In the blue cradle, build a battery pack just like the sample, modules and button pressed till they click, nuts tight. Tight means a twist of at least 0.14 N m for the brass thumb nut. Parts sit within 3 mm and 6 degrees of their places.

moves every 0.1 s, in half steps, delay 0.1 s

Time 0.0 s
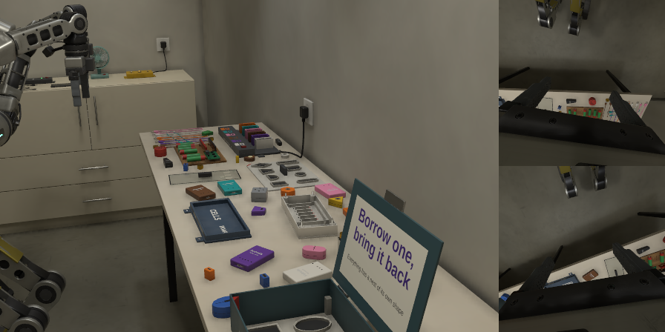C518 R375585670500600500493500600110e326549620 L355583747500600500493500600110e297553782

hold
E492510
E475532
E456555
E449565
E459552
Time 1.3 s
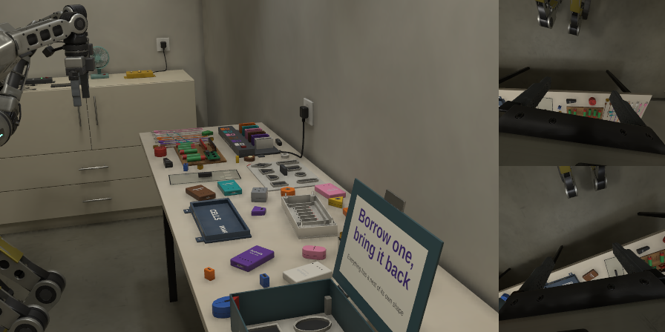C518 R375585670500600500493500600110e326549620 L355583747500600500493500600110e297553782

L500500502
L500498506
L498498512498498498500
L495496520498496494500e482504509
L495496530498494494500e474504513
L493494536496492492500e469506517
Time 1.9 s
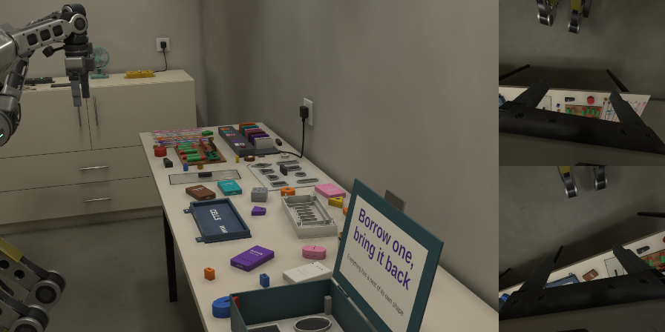C518 R375585670500600500493500600110e326549620 L354582750503600499491501600110e295553783

L491494542494492492500e465512521
L488496550494492490500e461516523
L486498556494492490500e457520527
L482500557492492488500e455524531
L482504561490492488500e451530532
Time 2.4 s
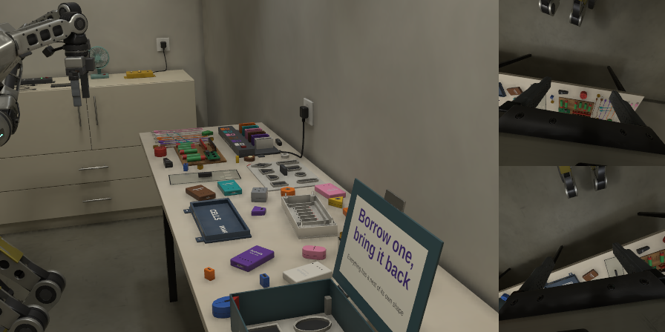C518 R375585670500600500493500600110e326549620 L351581763512599494484508598110e285557789

L480510563488492488500e451536532
L480516561486494488500e453544534
L482522559486496486500e457552535
L484528556486498488500e461556535
L486534550484500487500e467562535
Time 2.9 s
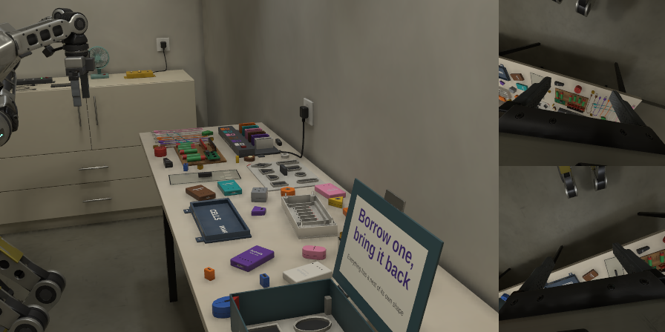C518 R375585670500600500493500600110e326549620 L346585780525595483480522595110e272568799

L493542542484504487500e473566535
L499548532484508487500e481570533
L505550520484512485500e491574532
L514550508484516485500e503574528
L522550495486520488500e515572527
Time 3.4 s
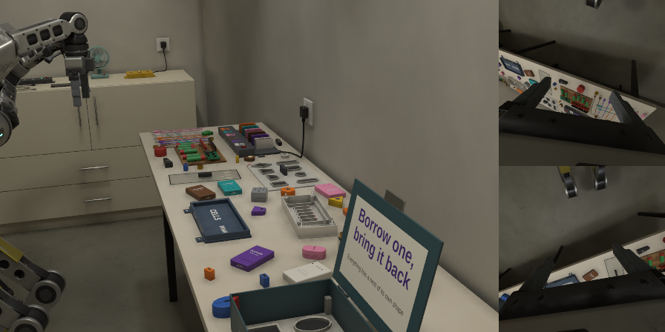C518 R375585670500600500493500600110e326549620 L345598789535587466491539592110e266587808

L529548481488522488500e523566523
L531546469492526488500e535566521
L531544459494528490500e545560517
L532542449496530494500e554546514
L526542443500534498500e562538508
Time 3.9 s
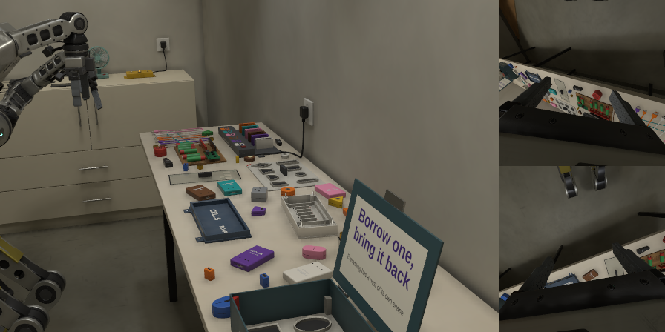C518 R375585670500600500493500600110e326549620 L353610781534580450517547587110e273605814

L522538437504536502500e568532504
Re500498498 L518534435508536502500e570520500
Re500502498 L514526434512536500500e566506496
L510522434516536501500e568496492
Re500496498 L508520438520534501500e566486488
